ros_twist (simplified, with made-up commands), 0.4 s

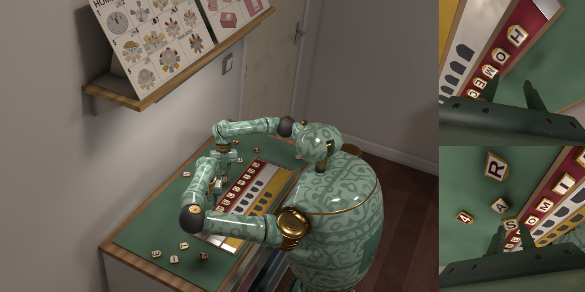R 537 -12 63, -27 28 -92, -73 -69 1, 29. L 507 147 60, 7 -11 -99, 85 53 0, 51. Base. Camera -316 1269 1407, 45 -65 -61, -81 -59 3

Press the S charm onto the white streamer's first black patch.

right_twist: {linear: {x: -0.206, y: 0.197, z: -0.001}, angular: {x: 0.00, y: 0.00, z: 1.46}}
right_gripper: {position: 0.000}
left_twist: {linear: {x: 0.008, y: 0.285, z: 0.001}, angular: {x: 0.11, y: 0.08, z: 0.37}}
left_gripper: {position: 0.051}
cmd_vel: {linear: {x: 0.000, y: 0.000}, angular: {z: 0.000}}
